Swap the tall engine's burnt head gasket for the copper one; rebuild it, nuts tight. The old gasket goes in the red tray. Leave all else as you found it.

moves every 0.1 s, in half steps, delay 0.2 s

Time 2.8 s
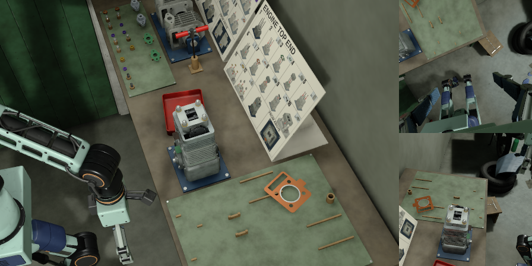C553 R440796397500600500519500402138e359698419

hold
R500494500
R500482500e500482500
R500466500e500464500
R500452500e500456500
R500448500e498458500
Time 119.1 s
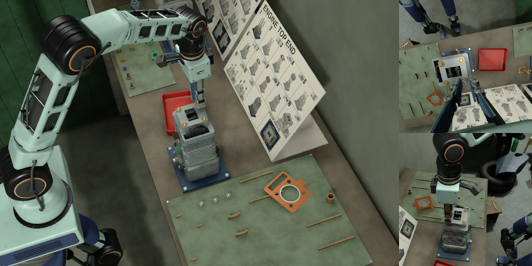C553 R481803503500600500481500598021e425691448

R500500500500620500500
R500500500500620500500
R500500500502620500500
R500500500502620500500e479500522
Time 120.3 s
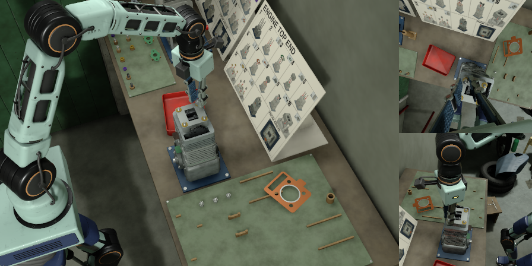C553 R480802502500600500560500420021e415691460

R498500500500620500500e479504524
R498500500500618500500
R500500502500618500500
R502500500500622500500
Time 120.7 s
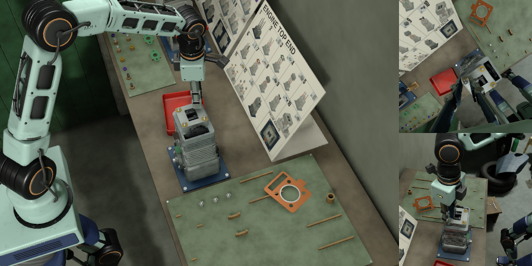C553 R480802502500600500475500403021e411692465

R500500500500620500500
R498500500500616500500
R498502500500602500500
R500500500500582500479
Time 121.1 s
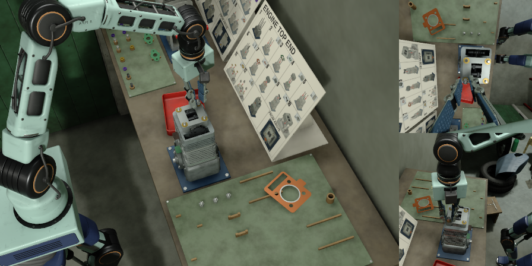C553 R480802502500600500409500459021e408694470

R502500500500548500500
R502500500500516500500
hold
hold
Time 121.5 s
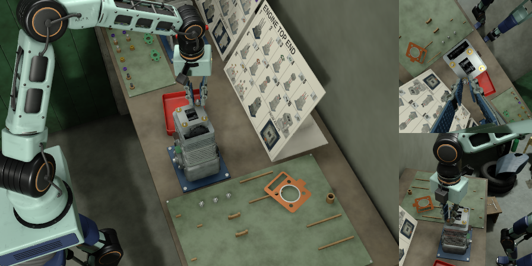C553 R481802502500600500400500508013e406695472

hold
hold
hold
R498500500500450500500e503496495
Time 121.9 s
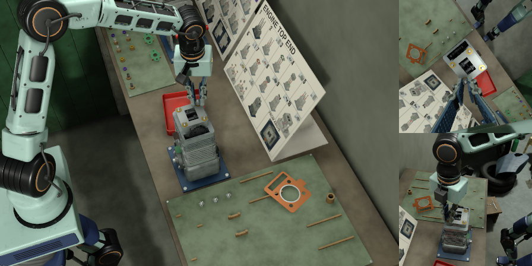C553 R481802502500600500400500507012e406695472

R498500500500400500500
R498500500500382500500
R498500500500380500500
R498500500500380500500
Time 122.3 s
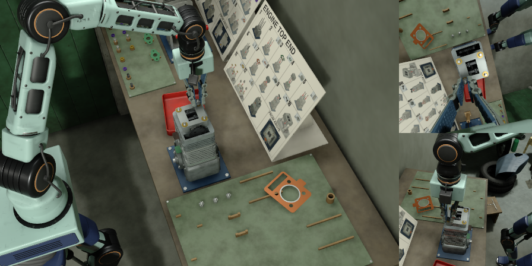C553 R481802502500600500413500451012e408693469

R500500500500380500500
R500500500500382500500
R500498500500378500500
R500498500500380500500
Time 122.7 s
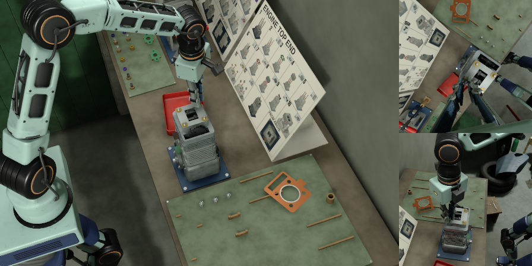C553 R481802502500600500484500401012e412692463

R500498500500380500500
R500498502500380500500
R500498502500380500500
R500498502500380500500e509498486
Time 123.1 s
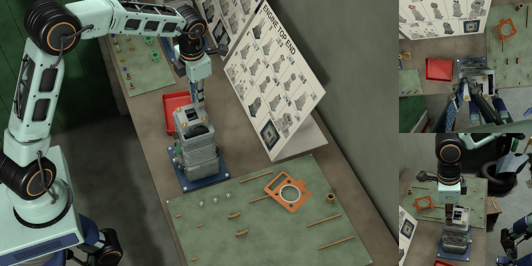C553 R481802502500600500567500426012e416691458

R500498502500382500500
R500498502500382500500
R500498502500380500500
R500498502500380500500
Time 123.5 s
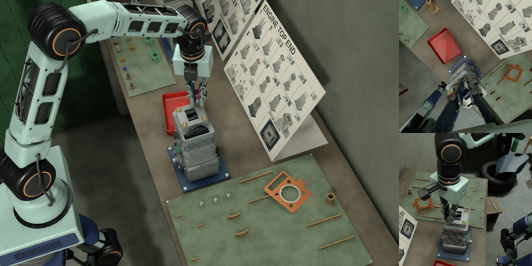C553 R481802502500600500600500506012e419691455

R500498502500380500500
R500498502500380500500
R500498500500380500500
R500498500500382500500
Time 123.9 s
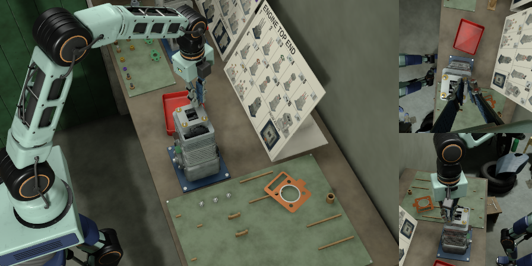C553 R481802502500600500556500583012e422691451

R500498500500384500500
R500498500500400500500
R500498500500418500510
R500498500500452500509e500500498
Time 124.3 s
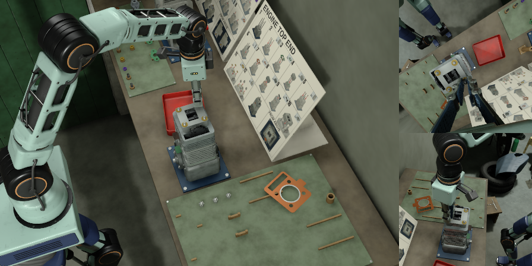C553 R481802503500600500477500597012e426691447

hold
R498500500500498500500
hold
hold
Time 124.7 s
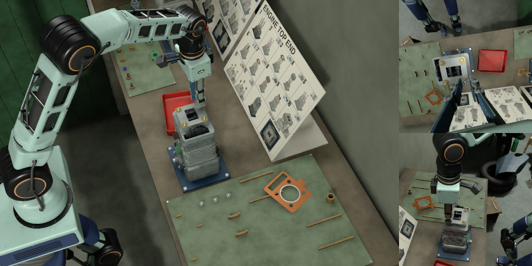C553 R480802503500600500456500590021e425691447

hold
R500500500500550500500
R500500500500600500500
R500500502500618500500
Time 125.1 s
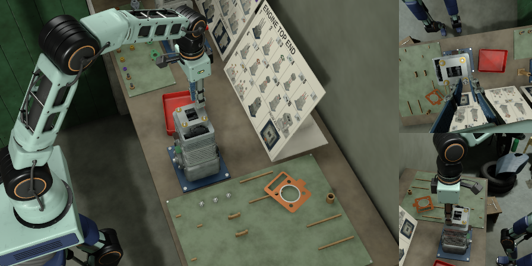C553 R480802502500600500470500595021e425691447

R500500500500622500500
R500500500502622500500
R500500500502620500500
R500500500500618500500
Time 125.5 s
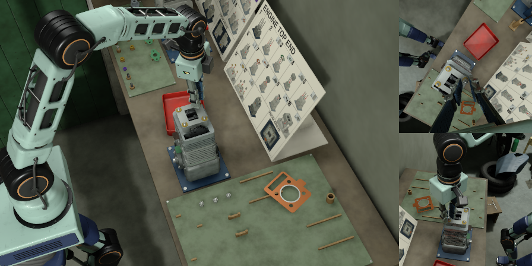C553 R480802503500600500556500583021e422691451

R500500500500620500500
R500500502500618500500
R500500500500618500500e482502525
R500500500500620500500
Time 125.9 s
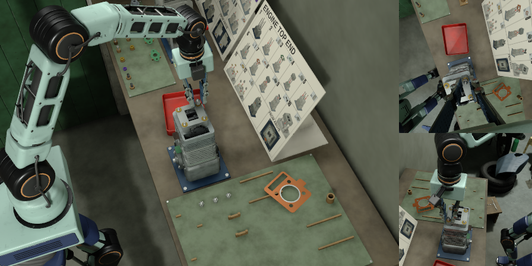C553 R480802503500600500600500509021e419690454

R498500500500620500500
R500502500500620500500
R500502500500620502500
R500500500500620500500
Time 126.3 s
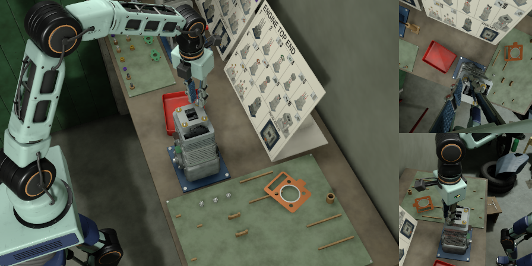C553 R480802502500600500569500428021e415691459

R500500500500618500500
R498500500502620500500
R500500500502620500500e480506524
R500500500500622500500
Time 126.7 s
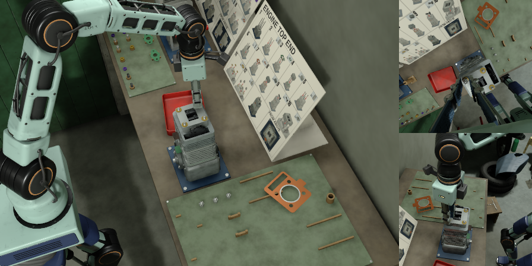C553 R480802502500600500487500401021e413692463

R500500502500620500500
R500500500500620500500
R500500500500618502500
R500502502500602502500
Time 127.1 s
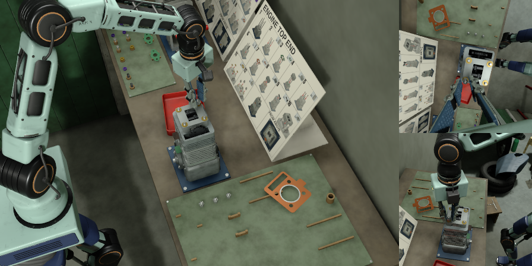C553 R481802502500600500414500450021e408693468

R500502502500580500479
R500500500500546500500
R498500498500516500500
hold
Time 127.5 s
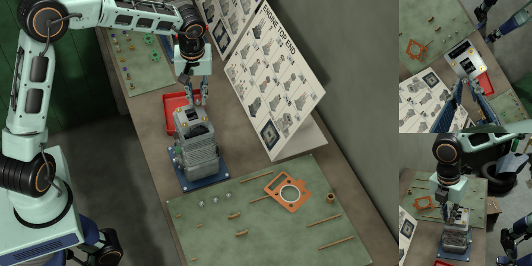C553 R481802503500600500400500507014e406695472

hold
R498500500
hold
hold
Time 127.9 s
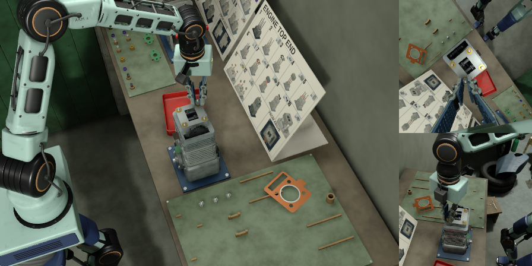C553 R481802503500600500400500508012e406695472

R498500500500448500500
R498500500498400500500
R498500500500380500500e513490478
R498500498500380500500
R500500500500380500500
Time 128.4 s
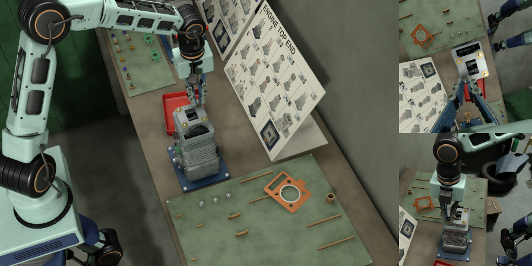C553 R481802503500600500413500451012e408693469

R500500500500382500500
R500500500500380500500
R500498500500378500500
R502498500500380500500
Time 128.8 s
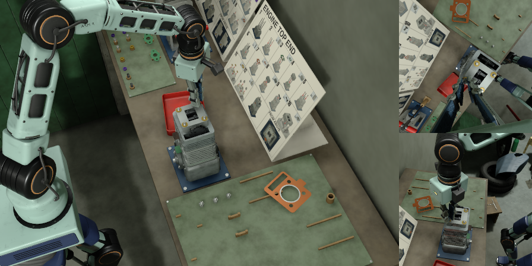C553 R480802502500600500484500401012e412692463

R502498500500380500500
R502498502500382500500
R502498502500382500500
R502498502500382500500
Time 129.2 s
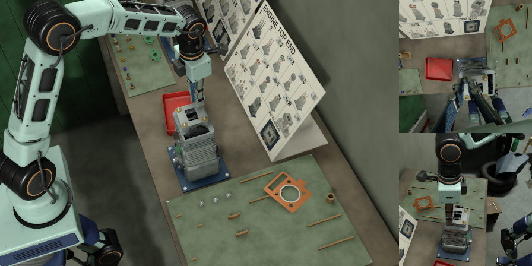C553 R480802502500600500568500427012e416691458

R502498502500380498500
R500498502500380498500e509498486
R500498502500380500500
R500498502500378500500
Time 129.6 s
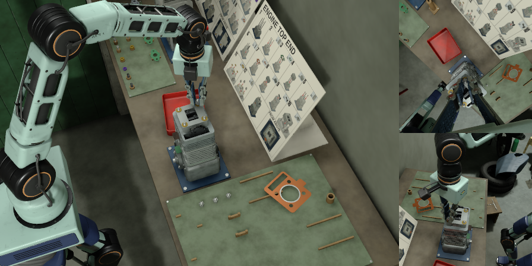C553 R481802502500600500600500506012e419690455

R500498502500378500500
R500498502500378500500
R498498502500382500500
R498498502500382500500
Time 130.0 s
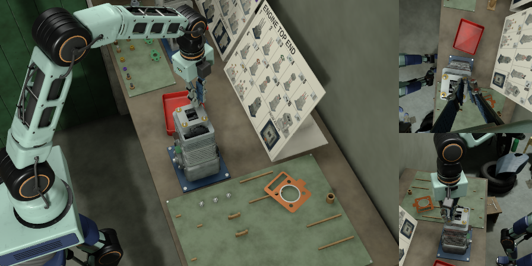C553 R481802502500600500556500583012e422691451

R498498502500382500500
R498498500500396500500
R498498500500418500510
R498498500498452500509
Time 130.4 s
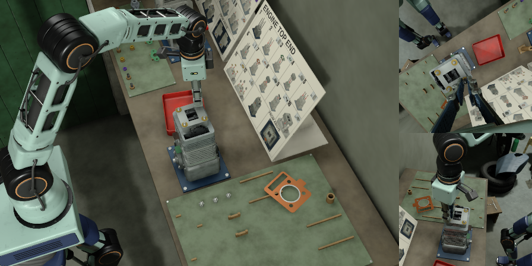C553 R481802503500600500477500597012e425691447

hold
R500502498500498500500
hold
hold
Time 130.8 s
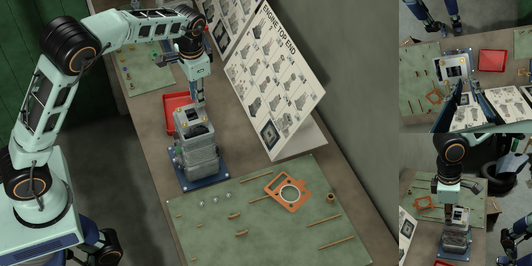C553 R480802503500600500456500590021e426691446

hold
R500500500500550500500e489498514
R500500500500600500500
R499498504502618500500
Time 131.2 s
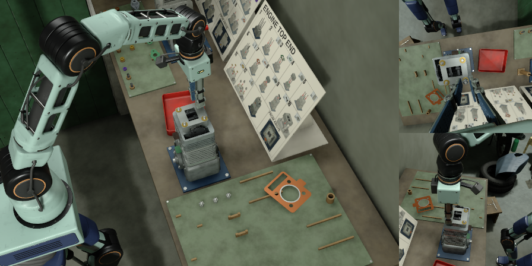C553 R481802502500600500470500595021e425691447

R500500500502620500500
R500500500500620500500
R500500500500620500500
R500500500500620500500
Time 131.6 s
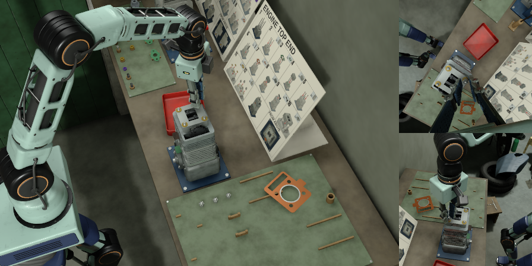C553 R480802502500600500555500583021e422690451

R500500500502622500500
R500500502502620500500e481500523
R500500500500620500500
R498500500500620500500
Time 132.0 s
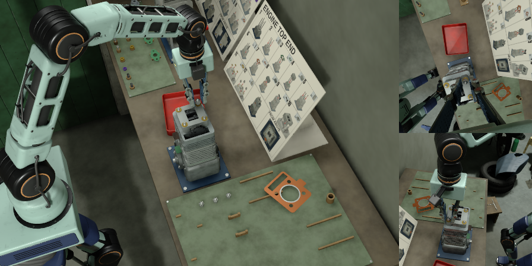C553 R481802502500600501600500509021e418690455

R500500500500620500500
R500500500500622502500
R500500502500622502500
R500502500500620500500
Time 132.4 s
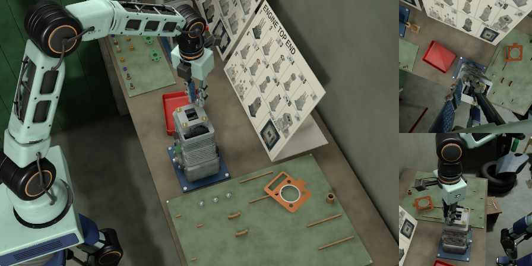C553 R481802503500600500569500428021e415691459

R500500500500620500500
R498500500500622500500
R500500500500620500500e480506524
R500500500500618500500
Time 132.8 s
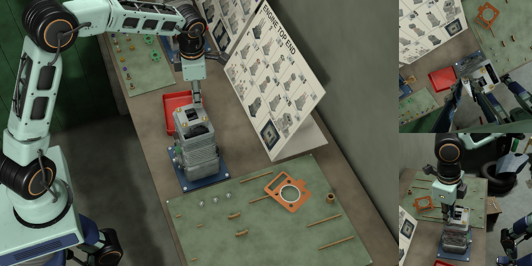C553 R480802503500600500486500401021e413692463

R500500500500620500500
R500502500500620500500
R500502500500614500500
R500500500500602500500
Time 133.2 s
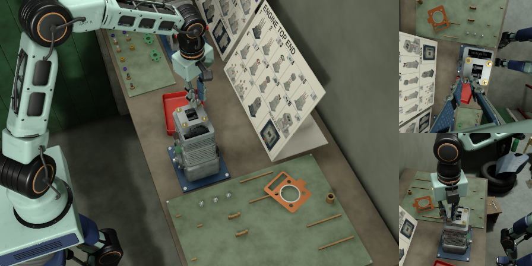C553 R481802503500600500414500449021e409693468

R500500500500580500479e483508523
R500500500500546500500
hold
hold
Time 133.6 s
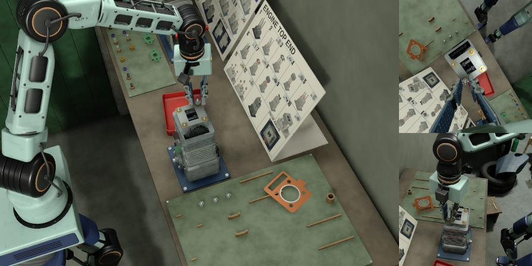C553 R481802503500600500400500506014e406695473

R498500500500500500500
hold
hold
hold
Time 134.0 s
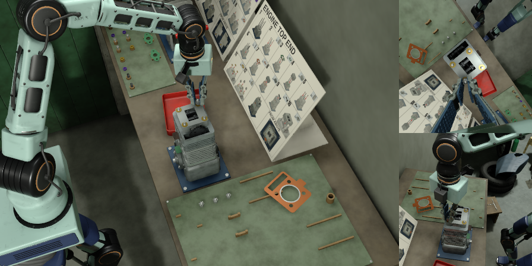C553 R481802503500600500400500508012e406695473

R498500500500470500500
R498500500500438500500
R498500500500410500500
R498500500500392500500
R498498500500380500500
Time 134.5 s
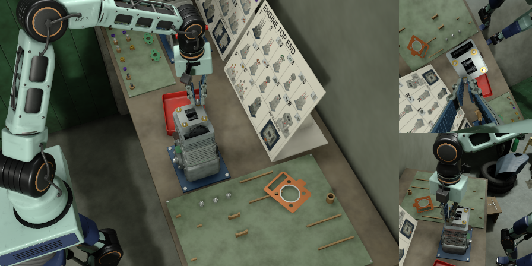C553 R481802503500600500402500478012e408694470

R500498500500380500500
R500498500500380500500
R500498500500380500500
R500498500500382500500
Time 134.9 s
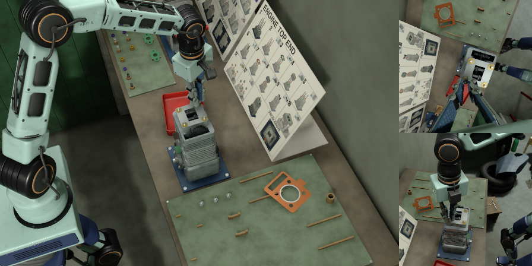C553 R480802502500600500455500411012e412692464

R500498500500380500500
R500498500500380500500
R502498502500382500500
R502498502500380500500e509498486
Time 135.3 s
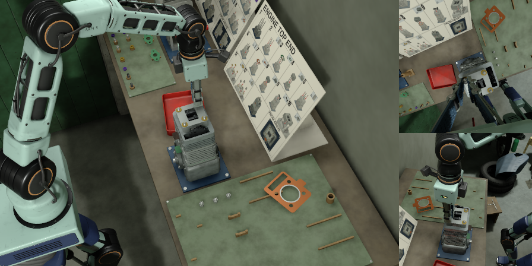C553 R480802502500600500542500409012e415691459

R500496502500380498500
R500496502500380498500
R500496502500380500500
R500496502500380500500
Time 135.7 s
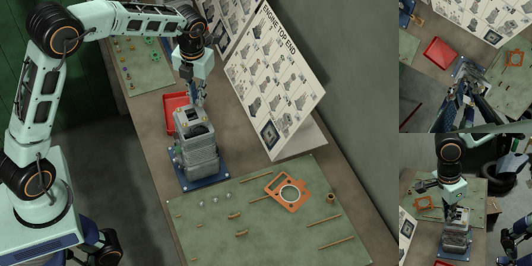C553 R481802502500600500597500476012e418690456

R500496502500380500500
R500496502500378500500
R500496502500384500500
R498496502500406500500
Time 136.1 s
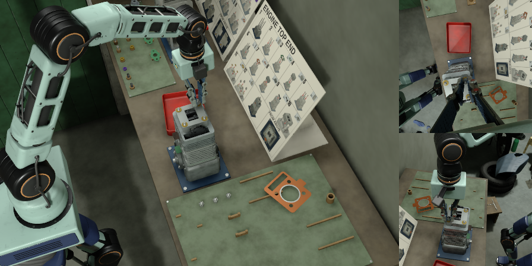C553 R481802502500600500579500561012e421690451

R498496502500434500500
R498496500500466500500
R500494498500490500500
hold
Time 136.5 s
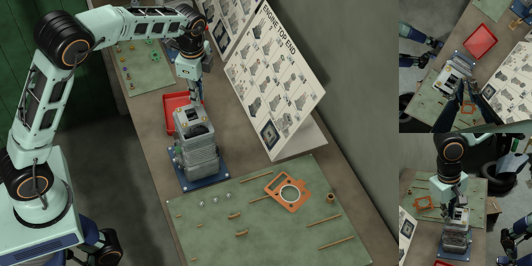C553 R480801503500600500529500596012e423690449

hold
hold
R501484494500504500500
R499470485500510500500
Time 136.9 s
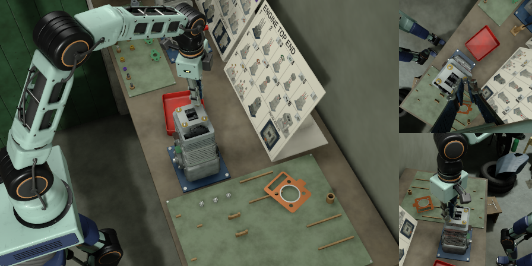C553 R480800503500600500528500596012e423690449

R495474456500526500500
R489490426500546502500
R488496403500560502500
R486498391500568500500
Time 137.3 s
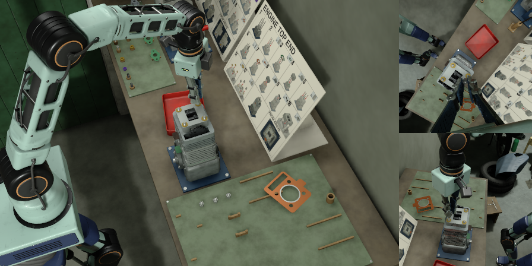C553 R480796496500600500541500591012e417686444

R485500386500572500500
R487502389498570502500
R488510395498568502500
R487518407498562502500
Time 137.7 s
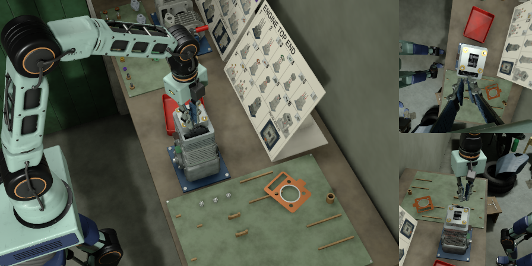C553 R476796473500600501581499559012e407681435

R488538424498558502500
R491558447500550500500
R492582470500542500500
R493600484498536500500
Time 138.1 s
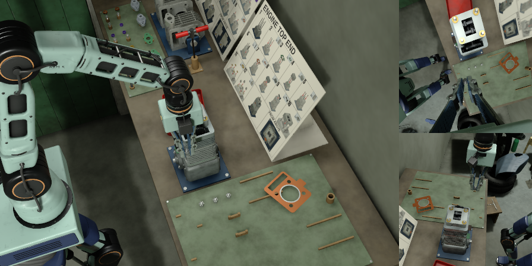C553 R473802454500600500598500517012e406681432

R495610495498534500500e564526536
R494608499500532498500e567532539
R492610500500532498500
R494612499500532498500
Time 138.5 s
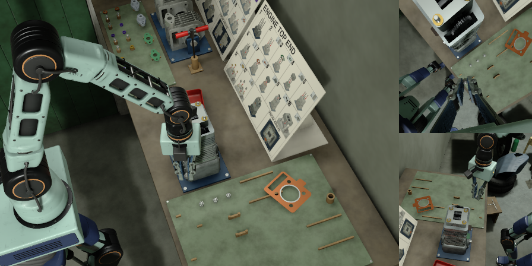C553 R472823451499600500599501489012e420686439

R494614499500532500500
R494606499502530500500
R494586499502524498500
R496560499500516498500
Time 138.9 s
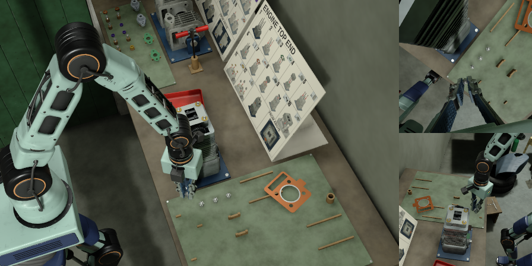C553 R470848450499600499594501466012e438699445

R496538501500508498500
R500522502500504500514
R500508500500500500500
hold
